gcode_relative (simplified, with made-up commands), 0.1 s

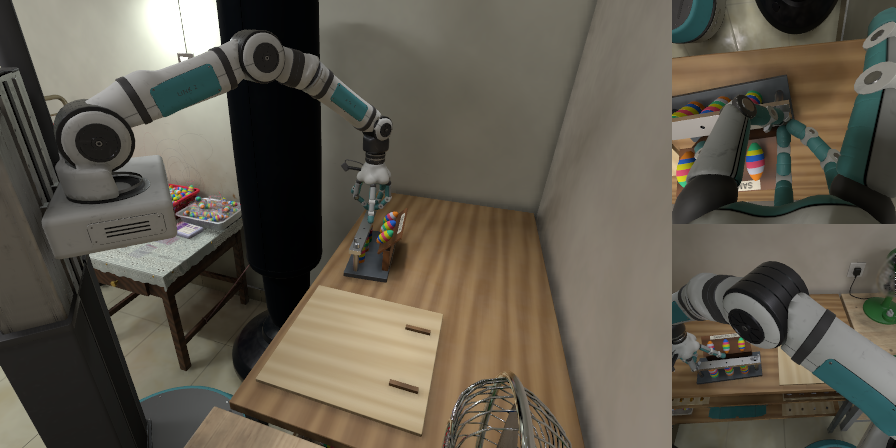R 739 122 106, 0 0 -100, 97 -25 -1, 8, tips 0 -14 141, 110 -36 132, 7 9 140, -7 9 140, -106 -35 135. Camera 168 -811 612, 38 80 -46, 90 -43 1

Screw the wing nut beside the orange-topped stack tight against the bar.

G91 G1 X-2.0 Y-1.5 Z-0.9 A0.0 B0.1 C1.4 S0.0
M100 (thumb) 0.0 -1.6 1.3
M100 (index) -2.0 0.7 1.7
M100 (middle) 1.2 1.7 2.0
M100 (ring) -1.0 0.9 1.1
M100 (little) 1.0 0.6 0.7
